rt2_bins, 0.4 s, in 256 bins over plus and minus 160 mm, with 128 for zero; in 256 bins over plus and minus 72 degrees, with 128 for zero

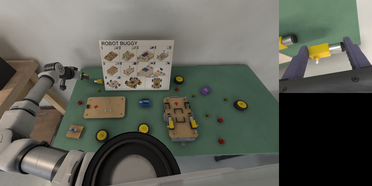R 831 296 53, 54 -18 -82, 30 95 -1, 62. Base. Head -7 54. Camera 242 -9 634, 58 -7 -81, -13 -99 0

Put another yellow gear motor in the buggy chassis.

0 96 74 162 109 143 144 118 128 128 128 128 128
